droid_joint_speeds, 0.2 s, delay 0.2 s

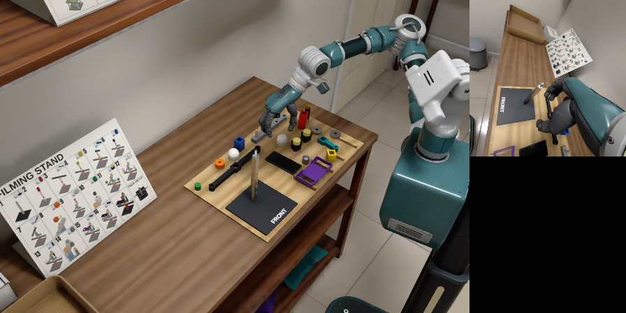R joints 124 54 -112 118 108 -50 14, 467 -68 277, -8 7 -99, 67 74 0, 52, tips 15 13 124, 24 80 126, 6 79 125, -10 40 66, -22 39 60. Torso joints 665. Base. Camera 53 933 1179, 36 -63 -69, -87 -50 1

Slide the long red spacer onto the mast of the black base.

[-0.53, 0.00, 0.25, -0.76, 0.74, -0.86, -1.96, 0.55, 0.003, 0.032, -0.003, 0.000, -0.016, -0.002, 0.000, -0.019, -0.002, 0.001, 0.002, -0.008, 0.000, 0.000, 0.000, 0.001, 0.000, 0.000, 0.00]
